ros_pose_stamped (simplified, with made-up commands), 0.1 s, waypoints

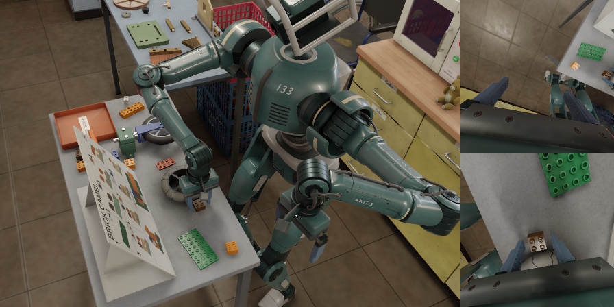R 349 -4 24, 0 1 -100, 99 -15 0, 52. L 321 372 278, 0 0 -100, 0 -100 0, 110. Base. Camera 811 729 1129, -43 -55 -71, -82 57 5
right_pose: {position: {x: 0.3486, y: -0.0045, z: 0.0236}, orientation: {x: -0.757, y: -0.653, z: -0.002, w: 0.002}}
right_gripper: {position: 0.0524}
left_pose: {position: {x: 0.3214, y: 0.3716, z: 0.2780}, orientation: {x: 1.000, y: 0.000, z: 0.000, w: 0.000}}
left_gripper: {position: 0.1100}
base: {forward: 0.0000, left: 0.0000, turn_left: 0.000}

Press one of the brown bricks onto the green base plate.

right_pose: {position: {x: 0.3488, y: -0.0043, z: 0.0235}, orientation: {x: -0.758, y: -0.653, z: -0.002, w: 0.002}}
left_pose: {position: {x: 0.3214, y: 0.3716, z: 0.2780}, orientation: {x: 1.000, y: 0.001, z: 0.000, w: 0.000}}
base: {forward: 0.0003, left: -0.0003, turn_left: 0.000}
